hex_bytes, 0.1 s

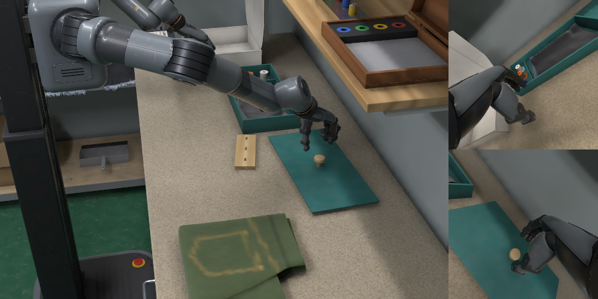R 239 916 1506, 1 100 -1, 85 0 53, 60, tips 17 8 123, 27 85 124, 6 85 125, -13 40 67. L -114 877 2010, 1 100 1, -97 1 -24, 60, tips 17 -9 124, 27 -85 125, 6 -85 125, -13 -40 67. Base. Camera 1805, -1 53 85, 100 3 0

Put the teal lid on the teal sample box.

7E37F68538008008005FD8008008008008008008008008008008008007DA8477F97FA8078035FC800800800800800800800800800800800800800800800
